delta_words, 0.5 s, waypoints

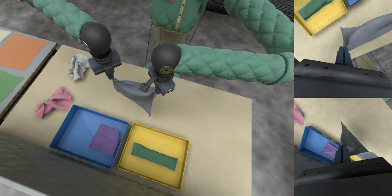R -144 516 327, -1 100 0, 87 1 49, 2. L 67 516 257, 0 100 0, -49 0 87, 2. Base. Camera 847, 3 92 40, 100 -4 0

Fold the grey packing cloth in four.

R right 10 away 32 ccw 16 tipright 1 close 2 L right 10 down 1 away 33 ccw 15 close 2 B500500501
